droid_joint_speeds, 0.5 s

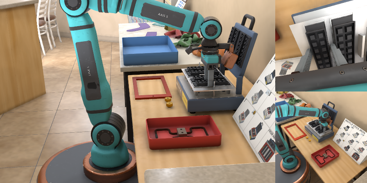R joints -14 -14 121 0 73 -11, 490 107 123, 0 0 -100, -41 91 0, 49. Camera 764 -1367 639, -35 87 -35, 93 36 -3

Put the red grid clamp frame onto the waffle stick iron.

[-0.01, -0.04, -0.10, 0.00, 0.14, -0.15, 0.56]
